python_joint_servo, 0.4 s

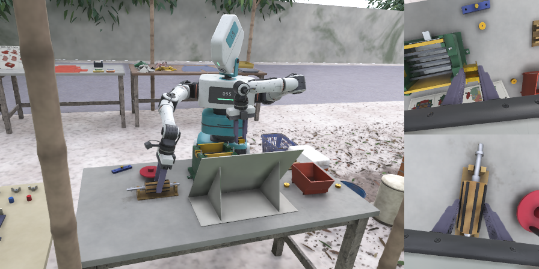R joints 91 13 -109 31 -85 80 87, 667 -282 42, 7 -19 -98, -93 -36 0, 54. L joints 117 20 -103 93 115 -92 89, 434 77 197, -3 9 -100, -33 94 9, 29. Torso joints 291. Base. Camera 1764 -42 748, -93 -5 -37, -7 100 5
right.servo_j([1.588, 0.234, -1.901, 0.534, -1.487, 1.404, 1.514])
right.gripper.move(0.054)
left.servo_j([2.035, 0.347, -1.789, 1.616, 2.003, -1.602, 1.549])
left.gripper.move(0.029)
torso.move(0.291)
base.move(0.000, 0.000, 0.000)

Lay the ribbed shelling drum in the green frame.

right.servo_j([1.591, 0.237, -1.901, 0.538, -1.487, 1.406, 1.515])
right.gripper.move(0.044)
left.servo_j([2.024, 0.188, -1.797, 1.510, 2.034, -1.594, 1.614])
left.gripper.move(0.019)
torso.move(0.290)
